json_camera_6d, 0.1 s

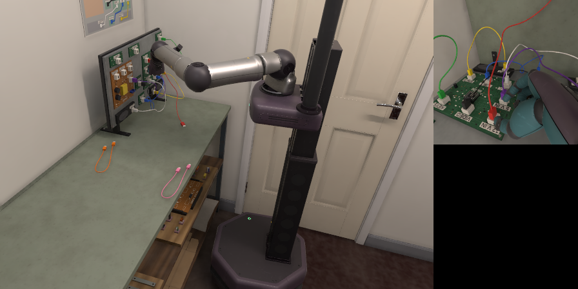R -313 -405 1594, -49 -43 76, 15 82 56, 17, tips 15 25 124, 15 69 125, 7 44 72, -10 40 65, -22 40 58. Base. Camera 1667, 7 -84 -53
{"arm": {"position": [-0.313, -0.405, 1.594], "rotation": [0.859, -0.384, 0.339, 0.145, 0.818, 0.557], "gripper": 0.017, "thumb": [0.015, 0.025, 0.124], "index": [0.015, 0.069, 0.125], "middle": [0.007, 0.044, 0.072], "ring": [-0.010, 0.040, 0.065], "little": [-0.022, 0.040, 0.058]}, "base": [0.000, 0.000, 0.000]}

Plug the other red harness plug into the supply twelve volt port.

{"arm": {"position": [-0.300, -0.396, 1.579], "rotation": [0.860, -0.383, 0.338, 0.146, 0.818, 0.556], "gripper": 0.016, "thumb": [0.015, 0.025, 0.124], "index": [0.015, 0.069, 0.125], "middle": [0.006, 0.044, 0.074], "ring": [-0.010, 0.040, 0.066], "little": [-0.022, 0.040, 0.059]}, "base": [0.000, 0.000, 0.000]}
